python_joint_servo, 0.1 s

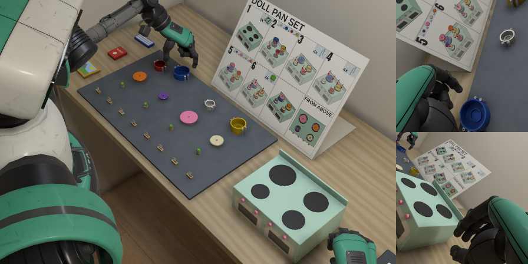R joints 23 22 -1 83 84 -74 -70, 538 -172 137, 21 46 -87, 36 79 50, 12, tips 15 33 124, 21 60 125, 4 61 125, -12 61 122, -28 63 109. L joints 35 48 7 38 71 -72 -75, 475 604 59, 0 0 -100, -89 45 0, 44, tips 15 -6 124, 15 -87 125, 6 -44 74, -10 -40 66, -22 -39 59. Torso joints 291. Base. Camera 99 -584 1029, 24 66 -71, 94 -34 0
right.servo_j([0.404, 0.384, -0.024, 1.443, 1.460, -1.293, -1.220])
right.gripper.move(0.012)
right.move_thumb(0.015, 0.033, 0.124)
right.move_index(0.021, 0.060, 0.125)
right.move_middle(0.004, 0.061, 0.125)
right.move_ring(-0.012, 0.061, 0.122)
right.move_little(-0.028, 0.063, 0.109)
left.servo_j([0.604, 0.845, 0.127, 0.655, 1.242, -1.256, -1.308])
left.gripper.move(0.044)
left.move_thumb(0.015, -0.006, 0.124)
left.move_index(0.015, -0.087, 0.125)
left.move_middle(0.006, -0.044, 0.074)
left.move_ring(-0.010, -0.040, 0.066)
left.move_little(-0.022, -0.039, 0.059)
torso.move(0.291)
base.move(0.000, 0.000, 0.000)

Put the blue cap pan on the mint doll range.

right.servo_j([0.404, 0.384, -0.024, 1.444, 1.460, -1.293, -1.220])
right.move_ring(-0.013, 0.061, 0.122)
left.servo_j([0.566, 0.843, 0.142, 0.693, 1.249, -1.236, -1.316])
left.move_thumb(0.015, -0.007, 0.124)
left.move_middle(0.006, -0.044, 0.073)
left.move_little(-0.021, -0.039, 0.059)
